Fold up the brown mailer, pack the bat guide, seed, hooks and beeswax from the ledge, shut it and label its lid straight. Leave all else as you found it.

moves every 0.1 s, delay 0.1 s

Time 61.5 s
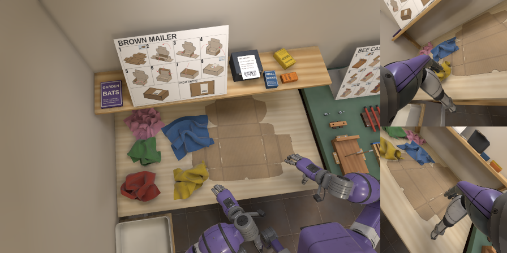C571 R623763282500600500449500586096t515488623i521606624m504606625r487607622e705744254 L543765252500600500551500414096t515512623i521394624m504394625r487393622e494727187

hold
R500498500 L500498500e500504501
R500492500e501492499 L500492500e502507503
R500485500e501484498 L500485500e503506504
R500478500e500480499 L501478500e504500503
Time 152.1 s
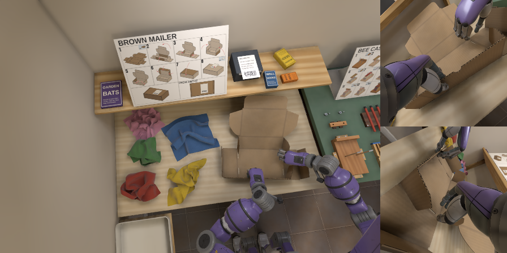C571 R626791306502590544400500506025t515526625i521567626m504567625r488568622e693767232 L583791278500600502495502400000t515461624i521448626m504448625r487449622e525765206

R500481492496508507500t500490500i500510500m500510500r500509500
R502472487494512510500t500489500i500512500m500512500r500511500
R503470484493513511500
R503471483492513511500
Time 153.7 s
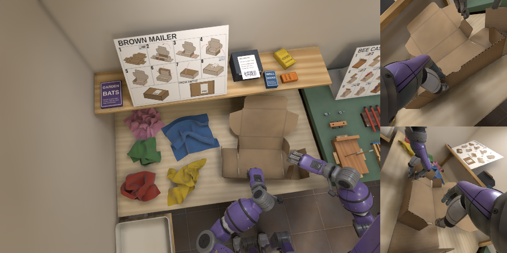C571 R629772293482594530415470542049t515515625i521580626m504580625r488580622e696772220 L583791278500600502495502400000t515461624i521448626m504448625r487449622e525765206

R506508496500508512500
R504521497500506508500
R501537499500503504500
R495538503
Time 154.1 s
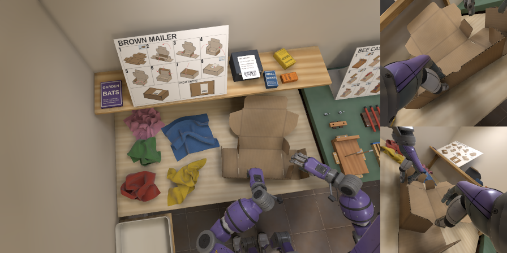C571 R631775292470590533427456552049t515515625i521580626m504580625r488580622e696776208 L583791278500600502494502400000t515461624i521448626m504448625r487449622e525765206

R486524507499500498500 Lt502479491m500502499r501505498
R478510509497500495500
R471504510494500491500e472505527
R468503507492500489500
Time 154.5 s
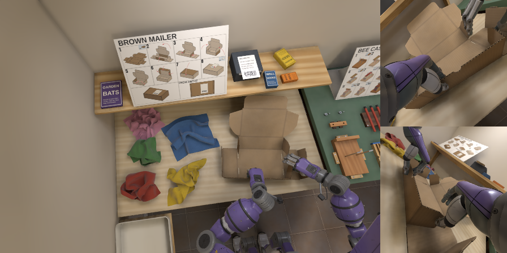C571 R627786293471590532427457553049t515515625i521580626m504580625r488580622e691778207 L583791278500600502495502400000t515461624i521448626m504448625r487449622e525765206

R467503501491500488500
R468503494491500488500
R472503489492500489500t500500499
R476504485492500489500e485495518
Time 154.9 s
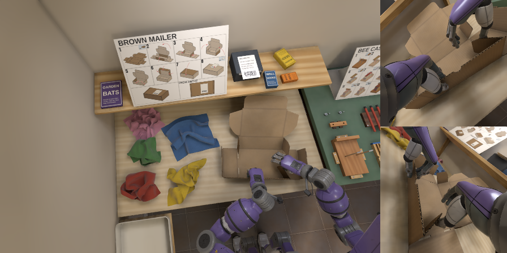C571 R613788294488597520421478557050t515514625i521580626m504580625r488580622e678778219 L583791278500600502495502400000t515461624i521448626m504448625r488449622e525765206

R481505481492500490500e491495516
R488503484494501492500e492497510
R494501491t501500500
R504497506499500499500 L500504501
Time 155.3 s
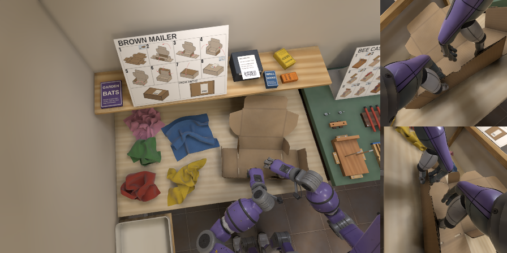C571 R605790286502600510420496559050t514514624i521580626m504580625r488580622e673777225 L583791277500600502495502400000t515461624i521448626m504448625r488449622e525765206

R516491522
R521483526t501500501
R520476518
R516473509
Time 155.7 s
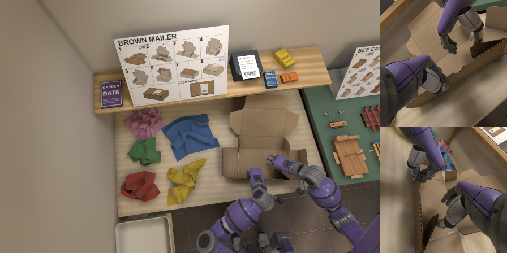C571 R610786293503600509419498559050t515514624i521580626m504580625r488580622e674774230 L583791278500600502495502400000t515461624i521449625m504448625r488449622e525765206

R515472506
R515478506502497499500t500506500i500494500m500494500r500494500
R516488507507491497500t500511500i500488500m500489500r500489500
R516495508510486496500t500508500i500491500m500491500r500492500
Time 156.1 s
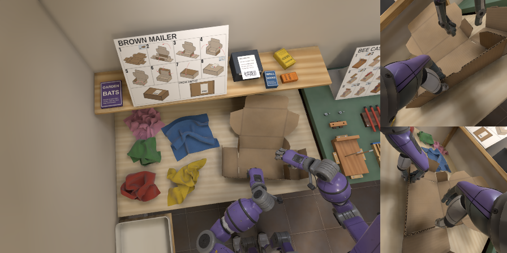C571 R617775296503599510418497558048t515515625i521579626m504578625r488579622e677770236 L583791278500600502494502400000t515461624i521448625m504448625r488449622e525765206

R516498509511485495500t500506498i500496499m500498499r500494500
R514500509510485495500t500501500i500497500m500498500r500498500
R511503510510485495500t500502500i500497500m500499500r500497500
R509505513511485495500t500509499i499493499m500496500
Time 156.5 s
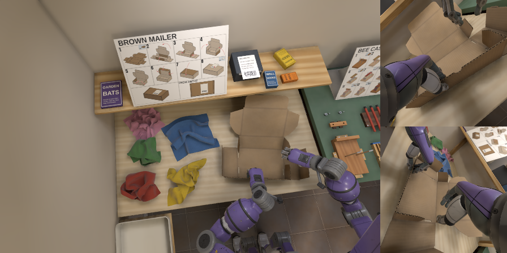C571 R624773300506596526408495539030t515525624i521569625m504571625r488569622e686768236 L583791278500600502494502400000t515461624i521448626m504448625r488449622e525765206

R505507515511485495500t500501500i500499500m500498500r500499500
R503508515511485496500t500504499i500498500
R503509516511485496500t500497500i500502500m500499500 Li499511495m501502500r501506497
R503508512508489496500t500499500
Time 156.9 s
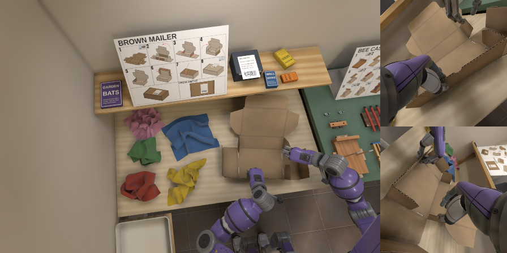C571 R626775306505591541402497519023t515529624i521565625m504568625r488567622e691765236 L583791278500600502494502400000t515461624i521448626m504448625r488449622e525765206

R501504506504494498500i500502500
hold
R500501501
hold
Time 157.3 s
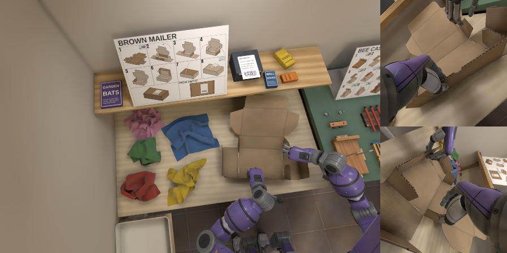C571 R627777310503586550400500505024t515527624i521567625m504567625r488567622e693764237 L583791278500600502494502400000t515461624i520448625m504448625r487449622e525765206

hold
R501508505t500503500i500496500m500496500r500496500
R503517510
R504521512t500503500i500496500r500496500
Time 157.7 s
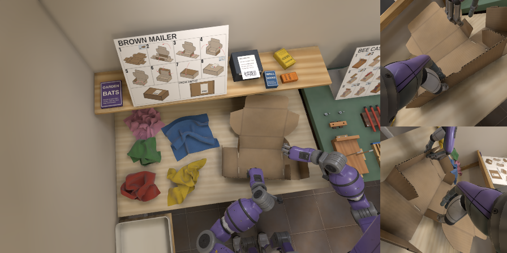C571 R627778311503586550400500505023t515528624i521566625m504566625r488567622e693764236 L583791278500600502494502400000t515461624i520448625m504448625r487449622e525765206

R503519512t500505499i500498499
R499512508t500500501i500499500
R496504503t500503500i500498500m500499500
Rt501511497i500493499m500496499
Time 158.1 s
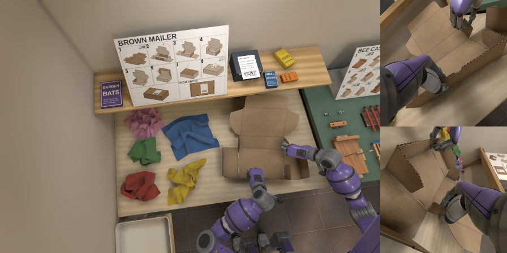C571 R628786315503587550400500505015t515532624i521562625m504563625r488563622e691765236 L583791278500600502494502400000t515461624i520448625m504448625r487449622e525765206

Rt500503499i500499500m500499500
Rt499497501i500502501m500501501
Rt499498502i500498501m500497501r500495500
hold
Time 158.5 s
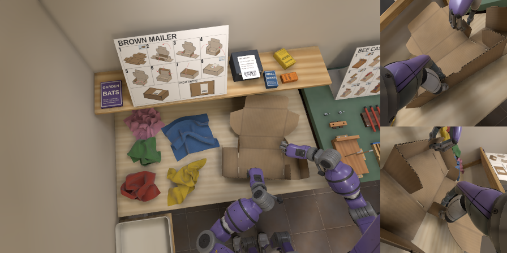C571 R627786315503587550400500505010t515536623i521560625m504561625r488563622e691765236 L583791278500600502494502400000t515461624i520448625m504448625r487449622e525765206

Rt500504501i500494500m500494500r500495500
Rt500505500i500494500m500494500r500495500
Rt500506500i500494500m500494500r500495500
Rt500506499m500495499r500495500
